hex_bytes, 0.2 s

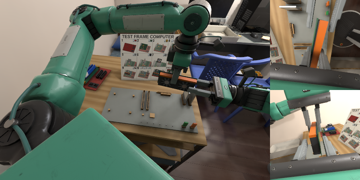R 218 322 321, -95 0 32, 32 1 95, 41. L 153 306 344, -1 100 0, -32 0 -95, 20. Base. Head 40 47. Camera 572, 0 73 68, 100 0 0

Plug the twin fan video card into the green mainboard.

8027FE774800800800432800800800800800800FEE800800800800800
